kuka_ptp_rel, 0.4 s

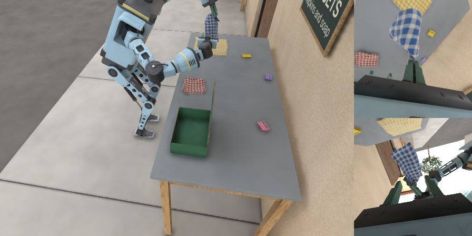R joints 91 53 -54 96 149 -56 -69, 534 -147 282, 2 100 -9, -100 2 0, 60. L joints 142 9 -80 78 88 -98 -1, 562 -1 368, 42 -1 -91, 86 34 39, 3. Torso joints 386. Base. Camera 554 -1558 973, -11 69 -71, 99 15 0

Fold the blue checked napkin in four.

R: PTP_REL {A1 0.10, A2 0.14, A3 -0.02, A4 0.04, A5 -0.13, A6 -0.13, A7 0.10}
L: PTP_REL {A1 -0.19, A2 0.45, A3 -0.02, A4 0.66, A5 -0.08, A6 0.07, A7 0.19}
L: GRIP(4.5)
